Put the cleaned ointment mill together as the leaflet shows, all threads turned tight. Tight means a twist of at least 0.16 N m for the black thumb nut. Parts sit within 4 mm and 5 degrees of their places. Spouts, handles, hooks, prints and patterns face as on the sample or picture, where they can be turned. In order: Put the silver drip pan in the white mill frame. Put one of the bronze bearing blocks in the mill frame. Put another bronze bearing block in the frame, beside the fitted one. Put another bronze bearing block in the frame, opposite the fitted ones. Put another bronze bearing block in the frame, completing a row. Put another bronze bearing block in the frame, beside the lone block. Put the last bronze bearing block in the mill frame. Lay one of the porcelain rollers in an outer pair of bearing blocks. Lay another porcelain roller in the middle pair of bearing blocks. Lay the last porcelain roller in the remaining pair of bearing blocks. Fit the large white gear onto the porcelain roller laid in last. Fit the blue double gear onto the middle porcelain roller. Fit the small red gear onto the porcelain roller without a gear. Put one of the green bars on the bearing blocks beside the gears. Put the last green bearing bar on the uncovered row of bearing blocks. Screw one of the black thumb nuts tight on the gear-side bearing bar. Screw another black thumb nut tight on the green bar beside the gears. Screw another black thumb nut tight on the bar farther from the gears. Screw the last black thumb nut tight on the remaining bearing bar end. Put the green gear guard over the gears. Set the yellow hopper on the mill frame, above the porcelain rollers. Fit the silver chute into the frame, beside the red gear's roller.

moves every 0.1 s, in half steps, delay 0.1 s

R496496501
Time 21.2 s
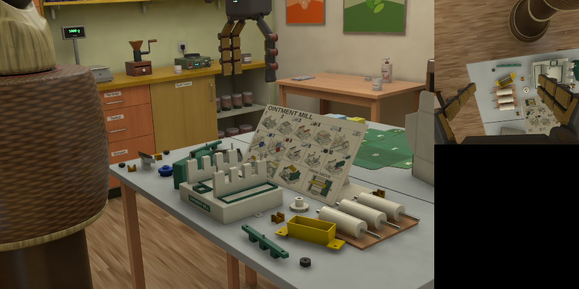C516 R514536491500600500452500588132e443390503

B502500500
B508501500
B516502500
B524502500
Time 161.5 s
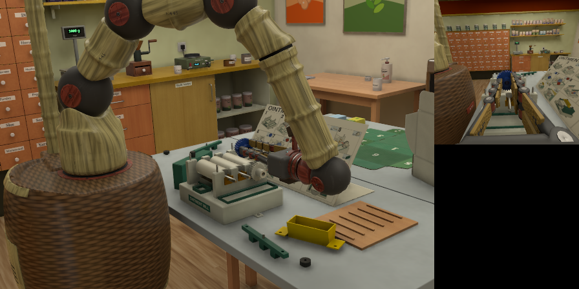C516 R517592542444501583583501556020e505496503

R535580455
R521580475
R500560502
R483532524
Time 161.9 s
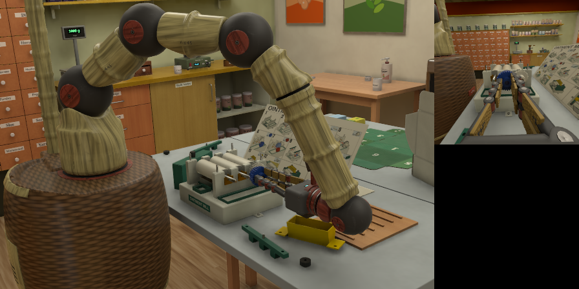C516 R524609534444500583583501556020e513518496

R482510527
hold
hold
hold
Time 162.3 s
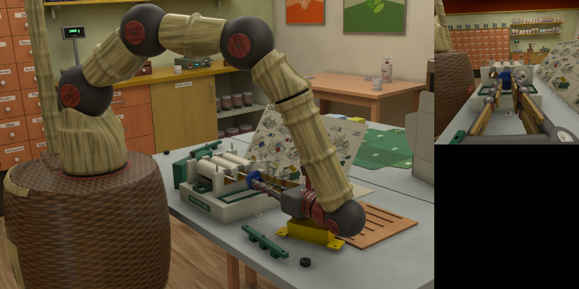C516 R522610537444501583583501556020e513518497

hold
hold
R497498503
R495498503
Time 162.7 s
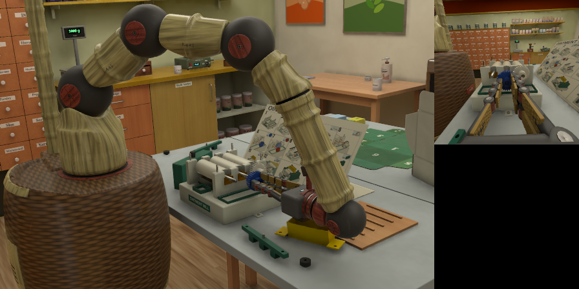C516 R522610537444501583583501556020e513518497

R495498503500500502500
R497496503
hold
hold
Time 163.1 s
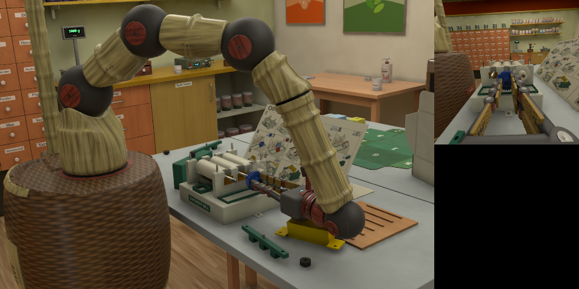C516 R521611538444500583583502556020e513518497

hold
R495496505
R492496510
R490496510
R490496510
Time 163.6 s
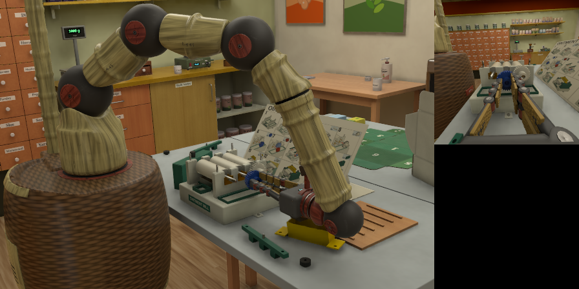C516 R521610539444500583583502556020e513518498

R492496510
R492496510
R490498510
R490498510
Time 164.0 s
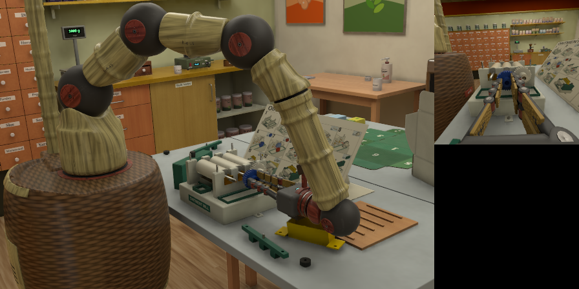C516 R519610541444500583583502556020e513517499

R490498510
R491498512
R491498512
R491498512
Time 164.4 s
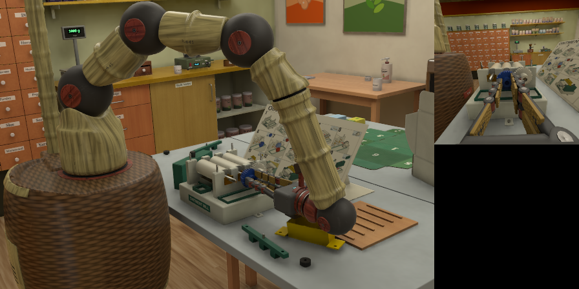C516 R518610543444500583583502556020e513516500

R491498512
R491498512
R491498512
R490498510
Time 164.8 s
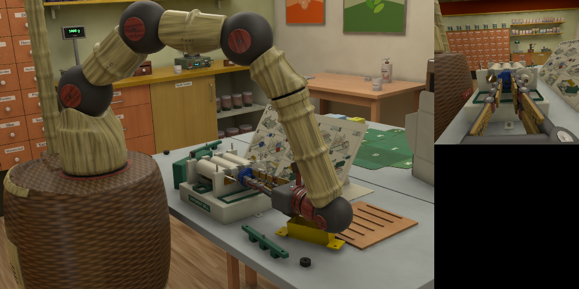C516 R517610545444500583583502556020e513515502

hold
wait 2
R497498503500500498513
hold
hold
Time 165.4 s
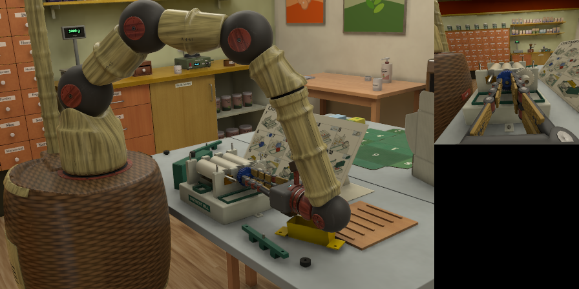C516 R516610546444500583583501556020e513515502

hold
hold
hold
hold
